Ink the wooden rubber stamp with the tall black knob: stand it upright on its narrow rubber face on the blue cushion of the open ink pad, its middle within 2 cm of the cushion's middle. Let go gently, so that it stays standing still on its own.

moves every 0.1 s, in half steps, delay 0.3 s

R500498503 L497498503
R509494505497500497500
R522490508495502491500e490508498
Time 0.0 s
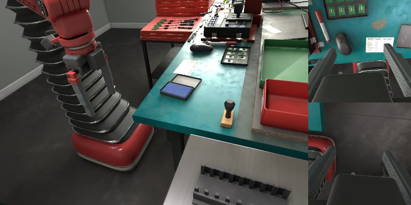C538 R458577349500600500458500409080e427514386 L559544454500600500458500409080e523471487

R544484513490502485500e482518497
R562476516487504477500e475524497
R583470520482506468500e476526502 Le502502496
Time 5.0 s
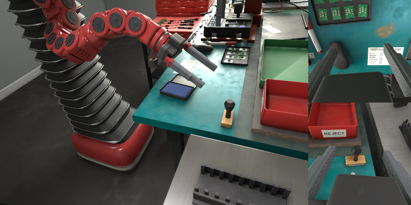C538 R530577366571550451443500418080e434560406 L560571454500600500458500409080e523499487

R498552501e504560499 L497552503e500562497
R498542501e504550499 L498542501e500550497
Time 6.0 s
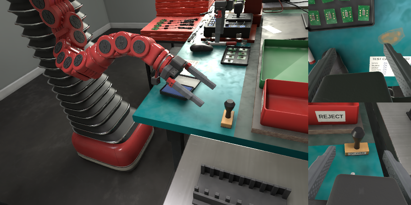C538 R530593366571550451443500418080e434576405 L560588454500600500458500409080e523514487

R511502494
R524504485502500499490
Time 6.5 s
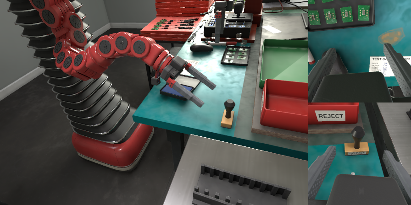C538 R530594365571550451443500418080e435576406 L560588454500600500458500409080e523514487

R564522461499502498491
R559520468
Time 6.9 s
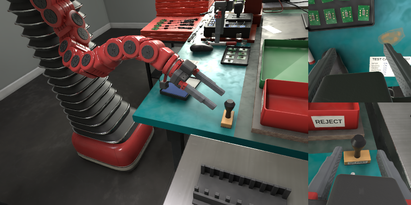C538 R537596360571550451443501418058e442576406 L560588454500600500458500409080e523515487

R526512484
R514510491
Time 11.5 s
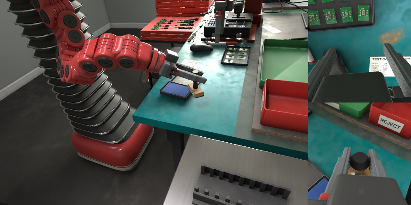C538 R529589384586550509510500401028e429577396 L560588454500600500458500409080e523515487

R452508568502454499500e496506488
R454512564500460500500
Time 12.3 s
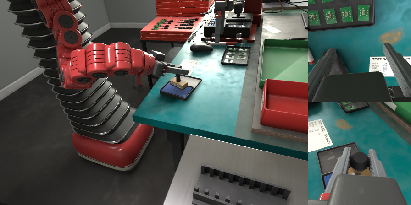C538 R516591402575549544551500414028e426580393 L560588454500600500458500409080e523514487

hold
hold
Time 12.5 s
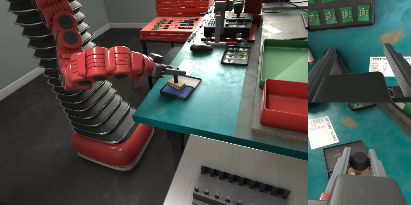C538 R514593405573549548555500416028e425582394 L560588454500600500458500409080e523514487

hold
hold
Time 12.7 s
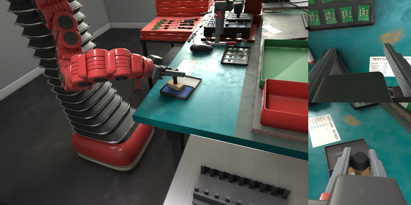C538 R513595406572549549556500417028e425583394 L560588454500600500458500409080e523514487

R498500501
R498502501
R498504501
R498504501
R498504501
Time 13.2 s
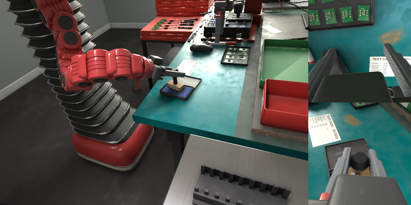C538 R513595406572549549556500417028e425583394 L560588454500600500458500409080e523514487

R498506501
R498506501
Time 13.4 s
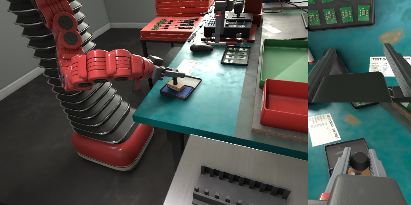C538 R513596406572549549556500417028e425583394 L560588454500600500458500409080e523514487

R498506501
R498506501
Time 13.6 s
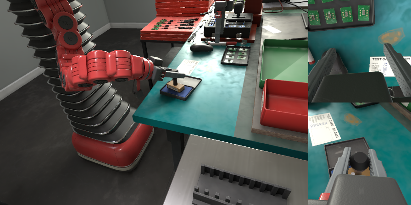C538 R513596406572549549556500417028e425583395 L560588454500600500458500409080e523514487

R498498501
hold
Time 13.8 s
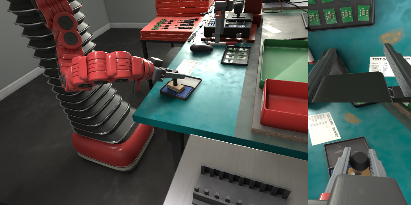C538 R513597406572549549556500417028e425584395 L560588454500600500458500409080e523514487

hold
hold
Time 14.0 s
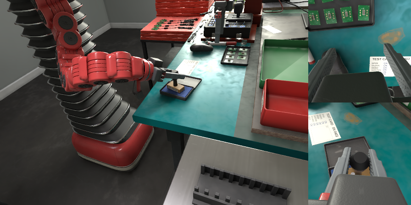C538 R513597406572549549556500417028e425584395 L559588454500600500458500409080e523514487

hold
hold
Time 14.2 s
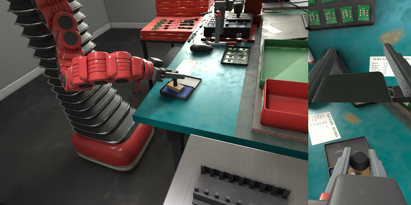C538 R513597406572549549556500417028e425584395 L560588454500600500458500409080e523515487

R498498501500500500522
hold
hold
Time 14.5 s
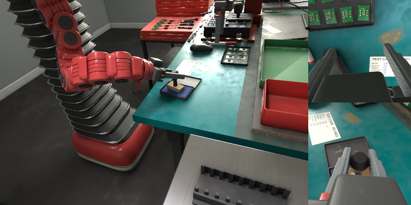C538 R513597406572549549556500417028e425584395 L560588454500600500458500409080e523515487

hold
R498492501500500500530
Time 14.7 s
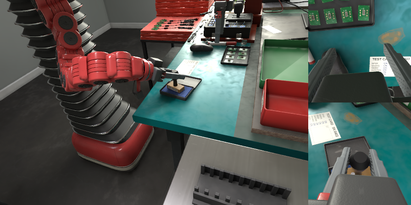C538 R513597406572549549556500417031e425584395 L560588454500600500458500409080e523515487

R496482501
R493468498
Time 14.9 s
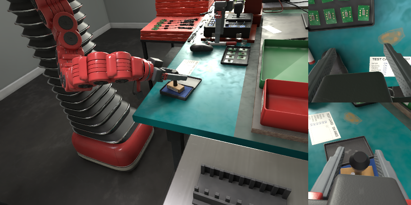C538 R513597406572549549556500417050e425584395 L560588454500600500458500409080e523515487

R488450495
R485434491
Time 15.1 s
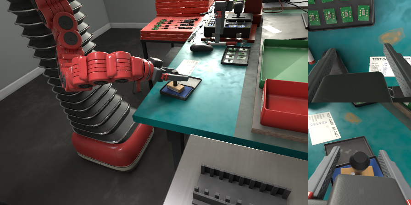C538 R513597406572549549556501417072e425584395 L560588454500600500458500409080e523514487

R481422490
R480420491
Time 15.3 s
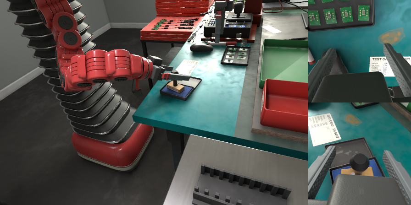C538 R513596405572549549556501417080e425583394 L560588454500600500458500409080e523514487

R480424491e493452467
R482430491e489450468
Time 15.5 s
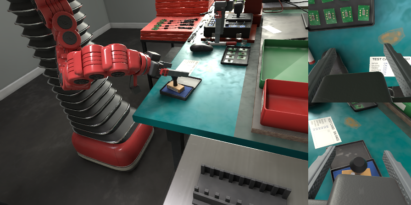C538 R512590404572550549556500417080e425581393 L560588454500600500458500409080e523514487

R485442491
R488456495
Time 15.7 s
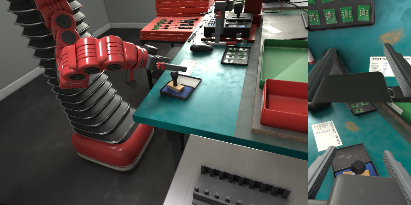C538 R510584404572550549556501417080e425578391 L560588454500600500458500409080e523514487

R493472498
hold
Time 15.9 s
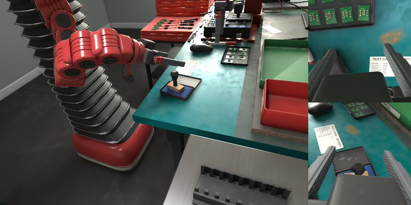C538 R509579403572550549556501417080e424574388 L560588454500600500458500409080e523514487

hold
R497496503
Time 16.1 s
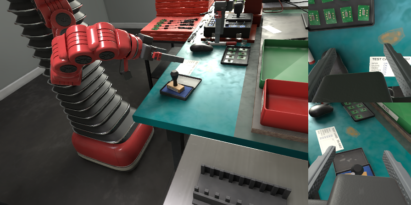C538 R508576402572550549556500417080e423571386 L559588454500600500458500409080e523514487

hold
hold
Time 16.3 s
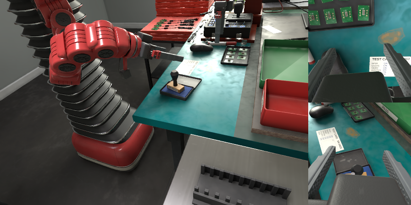C538 R508575402572550549556501417080e423570386 L559588454500600500458500409080e523514487

hold
hold
hold
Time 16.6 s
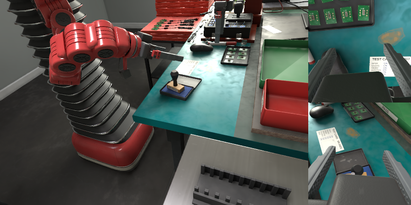C538 R508575402572549549556501417080e423570386 L560588454500600500458500409080e523514487

hold
hold
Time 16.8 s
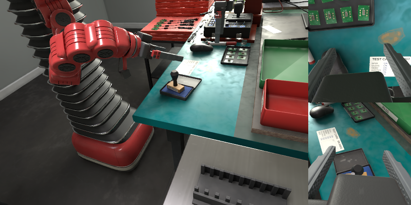C538 R508575402572549549556501417080e423570386 L560588454500600500458500409080e523514487

hold
hold
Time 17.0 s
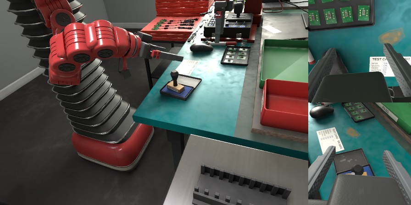C538 R508575402572549549556501417080e423570386 L560588454500600500458500409080e523514487

hold
hold
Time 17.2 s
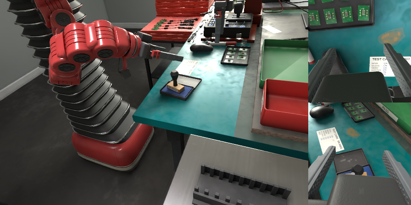C538 R508575402572549549556501417080e423570386 L560588454500600500458500409080e523514487

hold
hold
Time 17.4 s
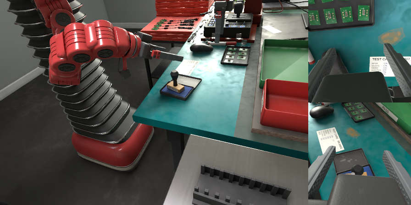C538 R508575402572549549556501417080e423570386 L560588454500600500458500409080e523514487

done
